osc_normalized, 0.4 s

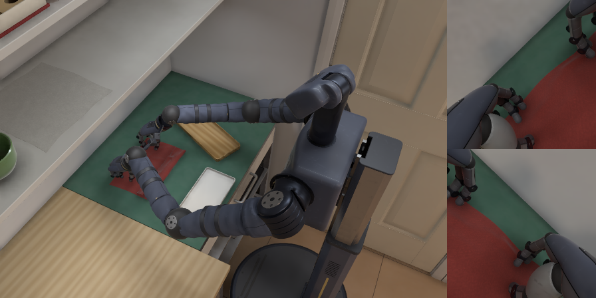R 713 -75 815, -2 0 -100, 99 14 -2, 31, tips 15 27 124, 24 65 125, 6 81 125, -10 41 66, -21 39 60. L 712 100 815, -3 0 -100, -99 14 3, 33, tips 15 -25 124, 24 -82 125, 6 -65 125, -10 -41 66, -21 -39 60. Base. Camera -54 845 2105, 29 -60 -74, -89 -45 2

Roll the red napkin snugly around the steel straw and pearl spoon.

[-0.013, -0.006, 0.007, 0.000, 0.000, 0.000, 0.55, 0.001, 0.030, 0.000, 0.000, -0.040, 0.000, 0.000, 0.015, 0.000, 0.000, 0.000, 0.000, 0.000, 0.000, 0.000, -0.015, 0.001, -0.002, 0.000, 0.000, 0.000, 0.48, 0.003, -0.028, 0.000, 0.004, -0.013, 0.000, 0.000, 0.039, 0.000, 0.000, 0.000, 0.000, 0.000, 0.000, 0.000, 0.000, 0.000, 0.000]
